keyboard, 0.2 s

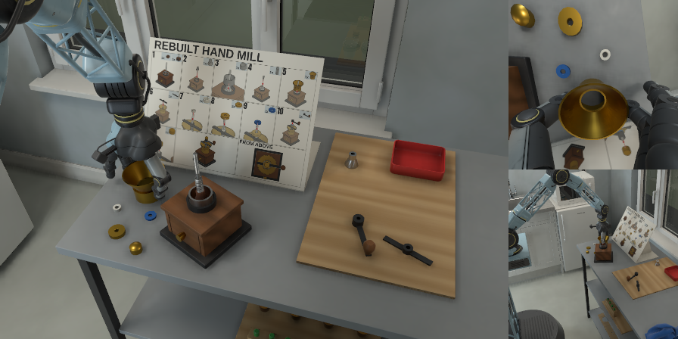R -268 731 795, 0 100 1, -75 -1 66, 60, tips 0 -45 175, 30 95 176, 0 39 170, -30 95 176. Base. Camera 769, -2 66 75, 100 3 0

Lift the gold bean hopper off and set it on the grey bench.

> f1 w1 x15 thumb 0 -1 0 middle 0 4 1
